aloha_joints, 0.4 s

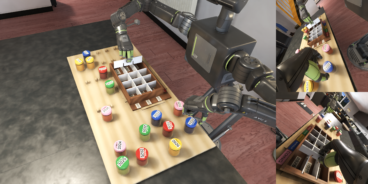R joints 114 64 -107 105 134 -63 -57, 424 -203 108, 5 9 -99, 3 100 9, 0, tips 15 39 124, 24 53 126, 7 54 125, -10 43 56, -22 42 51. L joints 88 87 -70 123 122 -75 -36, 327 274 114, 0 1 -100, -27 96 0, 39, tips 15 -10 124, 15 -84 125, 6 -44 74, -10 -40 66, -21 -39 60. Torso joints 374. Base. Camera 741 654 759, -29 -65 -70, -92 40 0
[1.542, 1.511, -1.217, 2.149, 2.121, -1.315, -0.630, 0.41, 0.015, -0.010, 0.124, 0.015, -0.084, 0.125, 0.006, -0.044, 0.074, -0.010, -0.040, 0.066, -0.021, -0.039, 0.060, 1.989, 1.115, -1.871, 1.826, 2.333, -1.106, -1.002, 0.00, 0.015, 0.039, 0.124, 0.024, 0.053, 0.126, 0.007, 0.054, 0.125, -0.010, 0.043, 0.056, -0.022, 0.042, 0.051, 0.374, 0.000, 0.000, 0.000]

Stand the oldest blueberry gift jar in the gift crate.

[1.542, 1.511, -1.217, 2.150, 2.121, -1.315, -0.630, 0.41, 0.015, -0.009, 0.124, 0.015, -0.084, 0.125, 0.006, -0.043, 0.074, -0.009, -0.040, 0.066, -0.021, -0.040, 0.059, 1.976, 1.123, -1.874, 1.839, 2.321, -1.091, -1.004, 0.00, 0.016, 0.050, 0.121, 0.022, 0.048, 0.123, 0.006, 0.049, 0.122, -0.010, 0.044, 0.055, -0.021, 0.042, 0.051, 0.374, 0.000, 0.000, 0.000]
